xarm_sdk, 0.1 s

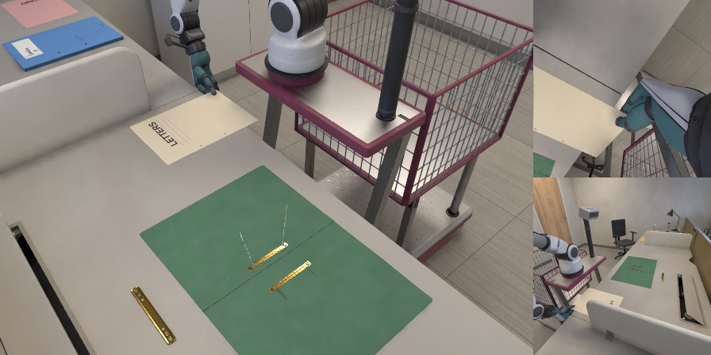R 425 -304 752, 9 97 -24, -2 -24 -97, 0, tips 15 41 124, 17 52 125, 6 43 73, -10 40 66. Camera 1065 768 1555, -45 -57 -68, -78 63 -1
arm.set_servo_cartesian([425.5, -304.4, 752.0, -104.0, 0.1, -5.2])
arm.set_gripper_position(0)
arm.move_thumb(15.2, 41.0, 123.8)
arm.move_index(16.6, 52.3, 125.0)
arm.move_middle(6.3, 43.5, 73.2)
arm.move_ring(-9.7, 39.9, 65.5)

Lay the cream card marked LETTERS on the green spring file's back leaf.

arm.set_gripper_position(4)
arm.move_thumb(18.0, 59.3, 116.6)
arm.move_index(20.3, 34.0, 116.9)
arm.move_middle(6.3, 43.5, 70.2)
arm.move_ring(-9.7, 39.7, 63.0)
